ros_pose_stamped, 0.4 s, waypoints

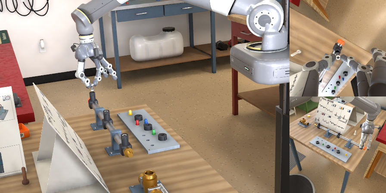R 643 -436 157, 0 0 -100, -85 -53 0, 12, tips 0 -17 176, 30 105 171, 0 18 178, -30 105 171. Base. Camera 786 1535 735, -17 -93 -32, -98 21 -7
pose: {position: {x: 0.6427, y: -0.4357, z: 0.1574}, orientation: {x: 0.875, y: -0.484, z: -0.002, w: 0.000}}
gripper: {position: 0.0115}
thumb: {thumb_x: 0.0000, thumb_y: -0.0173, thumb_z: 0.1757}
index: {index_x: 0.0303, index_y: 0.1054, index_z: 0.1707}
middle: {middle_x: 0.0000, middle_y: 0.0175, middle_z: 0.1779}
ring: {ring_x: -0.0303, ring_y: 0.1054, ring_z: 0.1710}
base: {forward: 0.0000, left: 0.0000, turn_left: 0.000}

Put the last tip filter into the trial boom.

pose: {position: {x: 0.6439, y: -0.4368, z: 0.1368}, orientation: {x: 0.875, y: -0.484, z: -0.001, w: 0.000}}
gripper: {position: 0.0000}
thumb: {thumb_x: 0.0000, thumb_y: -0.0131, thumb_z: 0.1743}
index: {index_x: 0.0303, index_y: 0.1055, index_z: 0.1706}
middle: {middle_x: 0.0000, middle_y: 0.0108, middle_z: 0.1754}
ring: {ring_x: -0.0303, ring_y: 0.1053, ring_z: 0.1711}
base: {forward: 0.0003, left: 0.0000, turn_left: 0.000}
